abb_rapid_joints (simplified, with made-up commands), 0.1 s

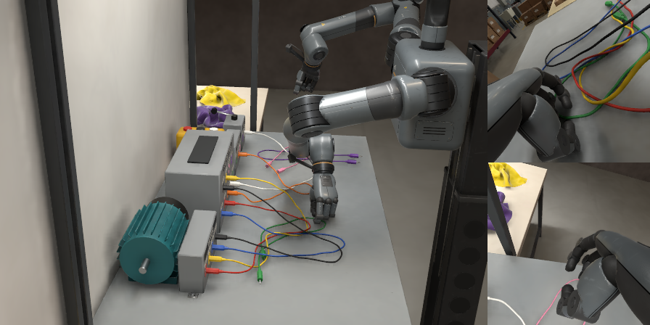R joints 91 120 -103 123 -113 80 -40, 408 -473 200, 37 6 -93, -29 -94 -17, 10, tips 17 28 108, 26 64 109, 6 44 75, -13 40 67. L joints 78 28 -107 100 -99 96 21, 331 100 -2, 11 8 -99, 30 -95 -4, 9, tips 17 -29 106, 26 -65 109, 6 -44 75, -13 -40 67. Torso joints 728. Base. Camera 388 1640 847, 9 -91 -40, -99 -11 1
T_ROB_R: MoveAbsJ [91.2,120.5,-102.8,123.2,-112.9,79.6,-40.3], v10, fine, tool0;
T_ROB_R: g_MoveTo 9.8;
T_ROB_R: Set_thumb [17.3,27.9,107.6];
T_ROB_R: Set_index [25.6,64.4,108.5];
T_ROB_R: Set_middle [5.6,43.9,75.1];
T_ROB_R: Set_ring [-13.1,40.2,66.6];
T_ROB_L: MoveAbsJ [78.5,28.1,-106.7,99.7,-98.6,95.9,21.4], v10, fine, tool0;
T_ROB_L: g_MoveTo 8.6;
T_ROB_L: Set_thumb [17.2,-29.0,106.2];
T_ROB_L: Set_index [25.6,-64.7,109.0];
T_ROB_L: Set_middle [5.6,-43.6,74.9];
T_ROB_L: Set_ring [-13.1,-40.5,66.5];
Set_torso [728.4];
Set_base [0.0,0.0,0.0];

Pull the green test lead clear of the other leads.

T_ROB_R: MoveAbsJ [91.2,120.3,-102.8,123.1,-112.8,79.7,-40.3], v10, fine, tool0;
T_ROB_R: Set_thumb [17.2,27.9,107.7];
T_ROB_R: Set_index [25.7,64.3,108.5];
T_ROB_R: Set_middle [5.6,43.3,74.9];
T_ROB_R: Set_ring [-13.4,40.8,65.8];
T_ROB_L: MoveAbsJ [78.3,28.0,-106.9,99.5,-98.7,95.8,21.3], v10, fine, tool0;
T_ROB_L: g_MoveTo 8.9;
T_ROB_L: Set_thumb [17.1,-30.0,107.9];
T_ROB_L: Set_index [25.2,-62.2,109.0];
T_ROB_L: Set_middle [5.6,-43.6,75.0];
T_ROB_L: Set_ring [-13.2,-40.6,65.9];
Set_base [0.1,0.0,0.0];
